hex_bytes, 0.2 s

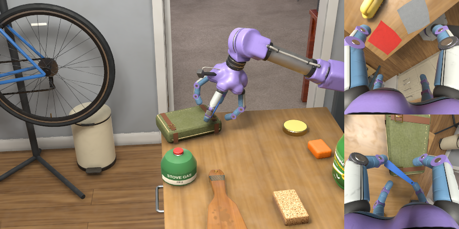R 114 797 1385, -33 93 14, 40 1 92, 108, tips 0 -63 179, 53 0 178, 0 64 179, -53 0 178. L 526 600 487, 0 100 0, -12 0 99, 195, tips 0 110 179, 110 0 179, 0 -110 179, -110 0 179. Camera 885, -2 51 86, 100 3 0

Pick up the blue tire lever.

8208047AF80080080085E8008267F37CE8007F28007C47EA83B8007F2800800800800800800000800800800800800800800800800800800800
